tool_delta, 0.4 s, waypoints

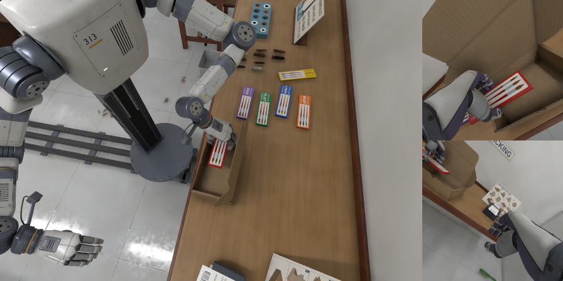R -373 703 -4, 33 94 -6, 92 -34 -18, 21, tips 15 29 124, 21 64 126, 4 64 126, -13 65 122, -27 67 109. L 13 762 340, 1 100 0, -96 1 27, 50, tips 15 -15 124, 21 -80 126, 4 -80 125, -13 -80 122, -27 -77 109. Base. Camera 1676, -3 90 42, 100 3 0

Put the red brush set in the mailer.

R500500500500500500499t500500500i500500500m500500500r501499500l500500500 L575495513500500500485t499486498i499508499m500504499r500501500l500500500
